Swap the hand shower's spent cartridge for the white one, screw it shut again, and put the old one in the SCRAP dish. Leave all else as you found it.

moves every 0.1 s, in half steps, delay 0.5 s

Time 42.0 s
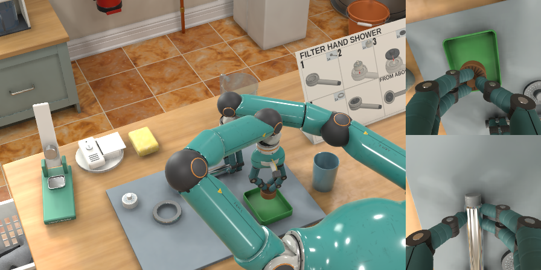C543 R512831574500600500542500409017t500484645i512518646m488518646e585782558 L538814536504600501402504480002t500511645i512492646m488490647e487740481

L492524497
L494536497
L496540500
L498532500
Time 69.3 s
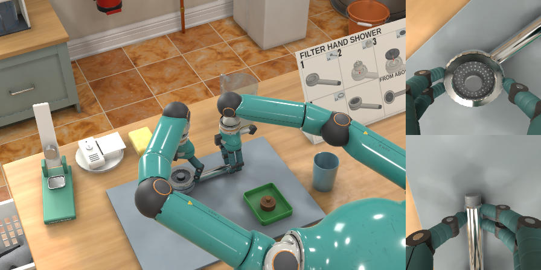C543 R512831574500600501542501409017t500484645i512517645m488517646e585782558 L477825556500600500593500463076t500548645i512455647m488455647e468764482

L500500500500524500500
hold
hold
Lt500487499i500511499m500511499
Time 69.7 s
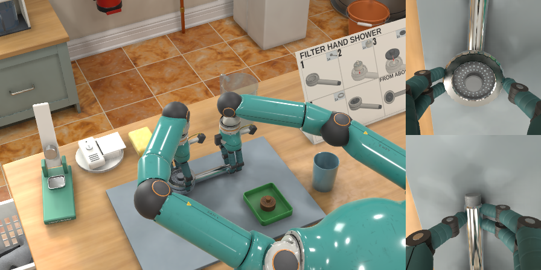C543 R512831574500600501542501409017t500484645i512517645m488517646e585782558 L477825556500600500534500406076t500548645i512455647m488455647e468765482

L500502500500498500500t500495500i500504500m500504500
L500502500500496500500t500501500i500499500m500499500
L498500500500488500500t500502500i500498500m500498500
L500500500500448500500t500503500i500497500m500497500
L500500500500406500500t500504500i500496500m500496500e500500500
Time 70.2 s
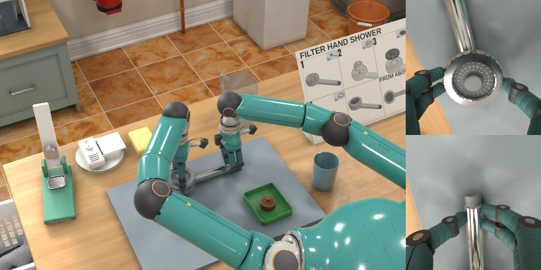C543 R512831574500600501542501409017t500484645i512517645m488518646e585782558 L477825556500600500514500401076t500548645i512455647m488455647e468765482

L502500500500386500500t500504500i500495500m500494500
L500500500500382498500t500502500
L502500500500380498500i500498500m500497500
L502500500500382500500e502496500
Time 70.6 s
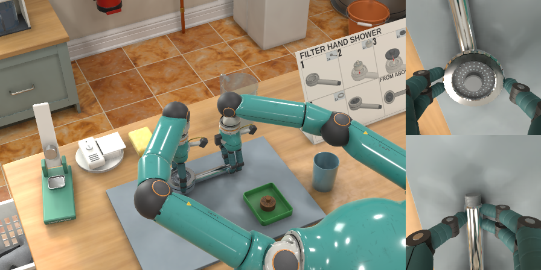C543 R512831574500600501542501409017t500484645i512517645m488517646e585782558 L477825556500600500518500402080t500550645i512453647m488453647e468765482

L502500500500384500500
L500500500500382500500
L500498502500380500500
L500500500500382498500e500498498
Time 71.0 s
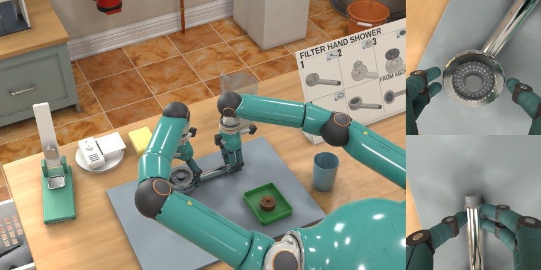C543 R512831574500600500542501409017t500483645i512517645m488517646e585782558 L477825556500600500589500454089t500554645i512448647m488448647e468764482

L500500500502382498500
L500500500500382500500
L502500500500384500500
L502500500500384498500e502496500
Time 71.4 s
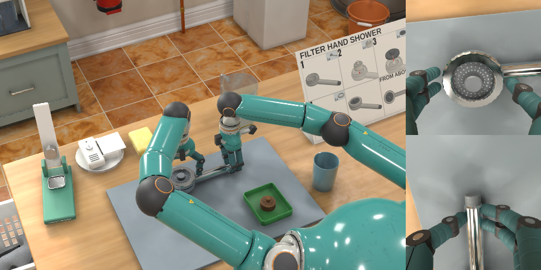C543 R512831574500600500542501409017t500484645i512517645m488517646e585782558 L478825556500600500592500540089t500554645i512448647m488447647e469763482

L500500500500382498500
L498500500500382500500
L500500500500382500500
L500500500500382498500e506492503
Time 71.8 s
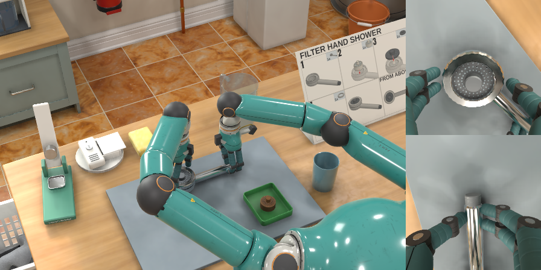C543 R512831574500600500542501409017t500483645i512517645m488517646e585782558 L478825556500600500537500593089t500554645i512448647m488447647e470761482

L500500500500382498500
L500500500500382498500
L502500502500384498500e506492503
L500500500500382498500
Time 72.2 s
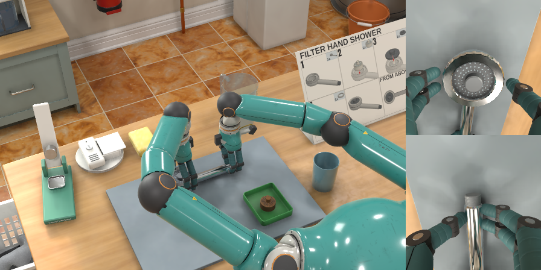C543 R512831574500600500542500409017t500484645i512517645m488517646e585782558 L478825556499600500442499581089t500554645i512448647m488447647e471759482

L498500500500380500500
L500500500500390500500
L502500500500432498500
L500500500
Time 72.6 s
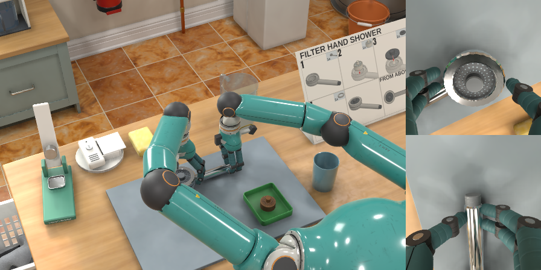C543 R512831574500600500542501409017t500484645i512517645m488517646e585782558 L478825556500600500400500506089t500554645i512448647m488447647e472757482

L498500500500496500500
hold
hold
L500500500500502500500t500494500i500504500m500504500
